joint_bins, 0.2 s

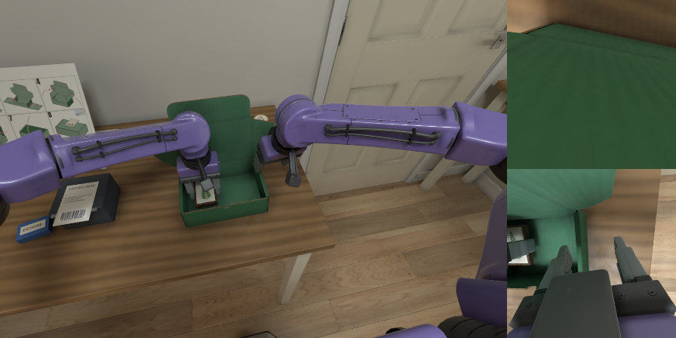R joints 111 50 71 115 -74 -79 82, 528 -146 105, 37 11 -92, 14 -99 -6, 64. L joints 105 16 66 83 -47 -87 87, 529 34 34, 0 1 -100, 1 -100 -1, 58. Torso joints 657. Base. Camera 127 -16 570, 64 -13 -76, -21 -98 0

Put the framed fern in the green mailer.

128 128 128 128 128 128 128 175 127 127 126 128 126 131 128 197 128 128 128 128
